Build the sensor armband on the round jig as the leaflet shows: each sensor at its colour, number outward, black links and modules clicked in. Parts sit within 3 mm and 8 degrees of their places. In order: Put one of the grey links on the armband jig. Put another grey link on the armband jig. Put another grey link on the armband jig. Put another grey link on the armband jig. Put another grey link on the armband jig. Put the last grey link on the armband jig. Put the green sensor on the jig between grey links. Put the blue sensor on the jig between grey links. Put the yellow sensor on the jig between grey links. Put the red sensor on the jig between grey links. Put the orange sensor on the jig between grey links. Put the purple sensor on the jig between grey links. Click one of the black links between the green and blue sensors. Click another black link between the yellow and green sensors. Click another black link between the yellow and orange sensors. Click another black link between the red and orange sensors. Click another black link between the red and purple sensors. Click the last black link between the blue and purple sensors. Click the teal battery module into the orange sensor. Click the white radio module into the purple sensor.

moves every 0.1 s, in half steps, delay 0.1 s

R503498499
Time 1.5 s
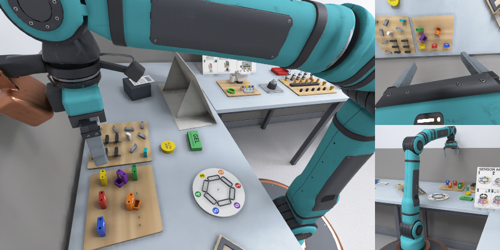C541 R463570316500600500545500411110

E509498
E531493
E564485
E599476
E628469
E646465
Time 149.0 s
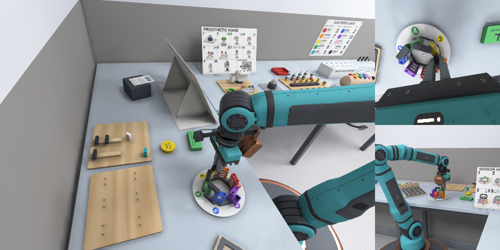C541 R538625346500600500472500596011

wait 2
R502500501
R502504501
hold
R502502501500500500514
R502500501500500500510
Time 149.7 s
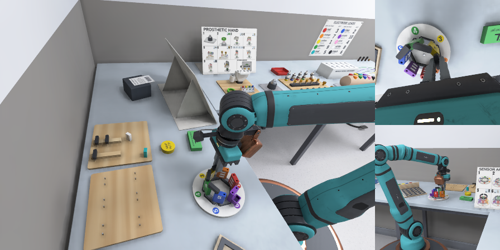C541 R538626346500600500472500596011

hold
hold
R501494502
R501474502
R498454501500498500500
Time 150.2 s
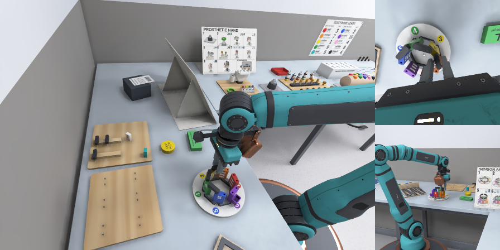C541 R538626346500600500472500596021

R481450507500492500500
R458460515500480500500
R416478529500464500500
R382490539500448500500
R354496548500438500500
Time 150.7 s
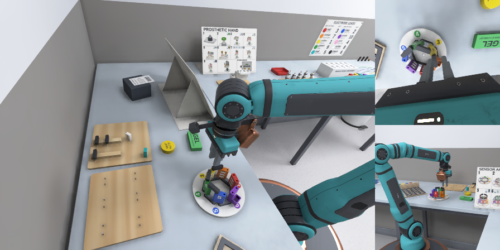C541 R529618349500600500460500592021

R346500551500432500500
R343498554499432502500
R342500553499430502500
R343498553500432503500
R342498553501432502500
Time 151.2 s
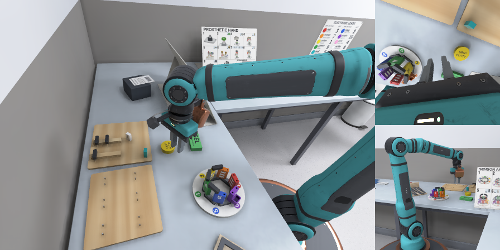C541 R500618359501600500425501566021

R343498552501432502500
R342498551501432502500
R345500549501432502500
R348504550501432502500
R355514548500434502500
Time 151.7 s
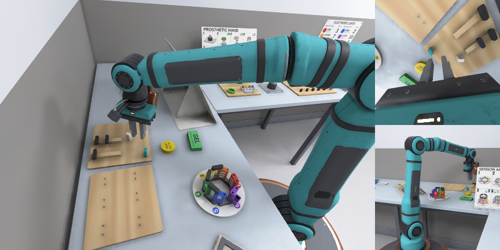C541 R463618371501600500401501517021

R364526544500440502500
R387542536500450502500
R414554528500462502500
R451552517500478502500
R478538508
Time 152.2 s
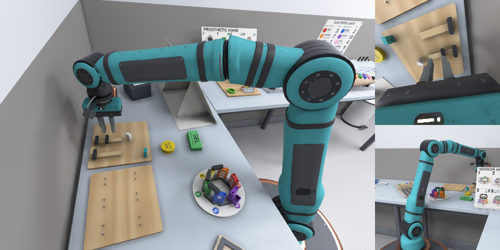C541 R439625379501600500402501480021

R496520501
hold
hold
hold
R502498500
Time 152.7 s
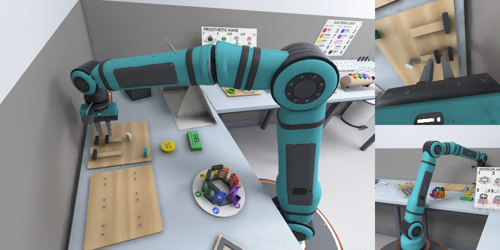C541 R436630380500600500403500476021

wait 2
R502512499500498500500
R502526499
R502534499
R502530499
R502518499
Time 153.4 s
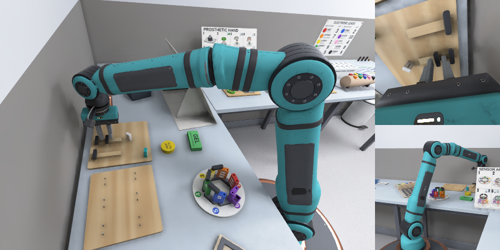C541 R436635380501600500403501475021

hold
hold
R504498501500500502479
hold
hold
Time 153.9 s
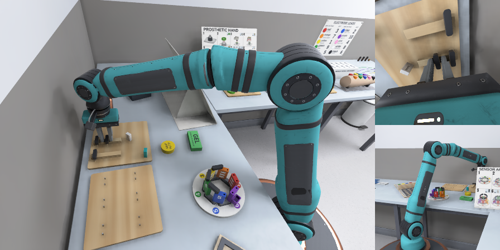C541 R436637380500600499403500475011

hold
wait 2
R502492499
R502470499
R507444498502496500500
R523414491502480500500
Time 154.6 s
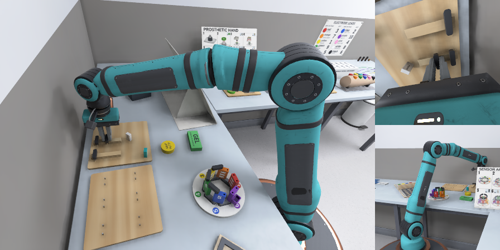C541 R436635380500600499403500475011

R545398485500460500500
R576406476500430500500
R603426469500406500500
R621456460500388500500
R630474457500380500500
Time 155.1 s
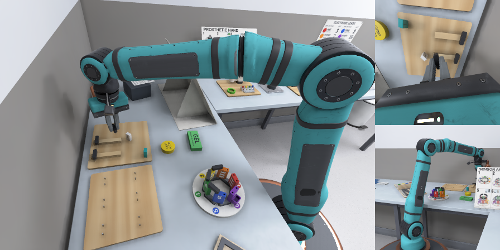C541 R451617375499600500428500431011

R633490456499376499500
R635494458499374498500
R637496456499374498500
R637496457500374500500
R637498455500374500500
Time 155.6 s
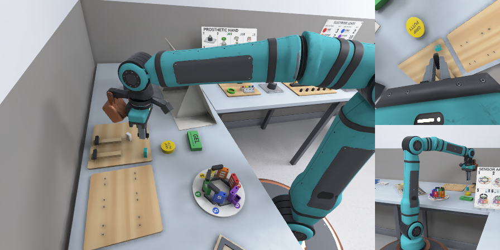C541 R479616366500600500511500401011

R635498456500374500500
R634498457501374498500
R635496457501374498500
R636496456498374499500
R637496456499374499500
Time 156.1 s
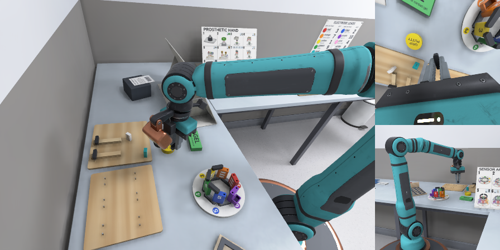C541 R505616358500600501581501441011

R637498456499374498500
R635498456500374500500
R635498457500374500500
R631500460500378498500
R615508464500392498500
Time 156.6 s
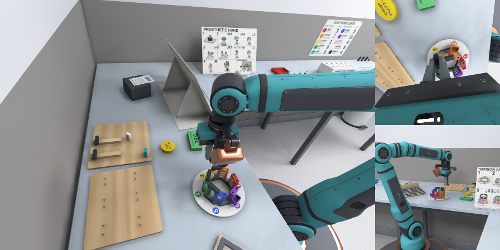C541 R536616347499600500593501537011

R594518471501412498500
R561524481499444497500
R532524492498470499500
R510516498
R503510500
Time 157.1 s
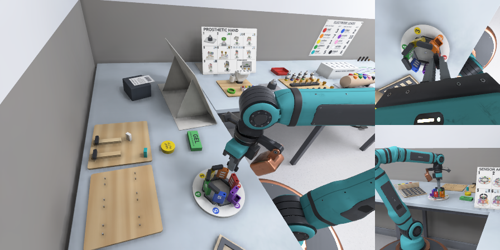C541 R548620344500600500570500572011

hold
hold
hold
R500508500
R500516500
R501522499
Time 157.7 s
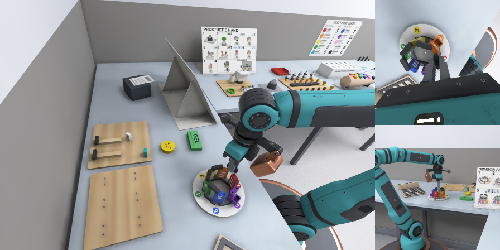C541 R549622343500600500569500572011

R501522501
R501520501
R501520501
hold
hold
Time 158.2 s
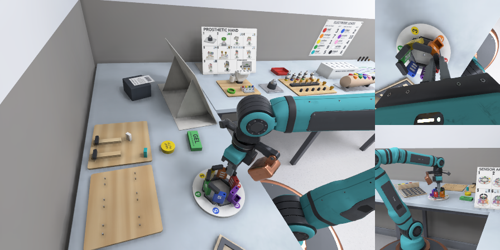C541 R549626343500600500570500572011

R500500500
R500494500
R500492500
hold
hold
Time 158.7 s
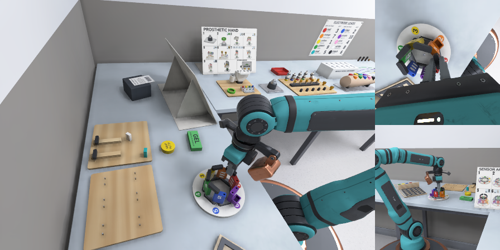C541 R549625343500600500569500572011

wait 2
R501500501
R501504501
hold
R500504500500500500515
R500500500500500500510
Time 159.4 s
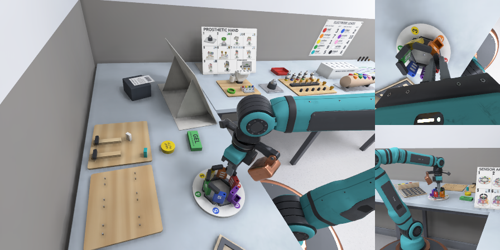C541 R549626343500600500569500572011

hold
hold
R501494501
R501476501
R499456501
R486450505
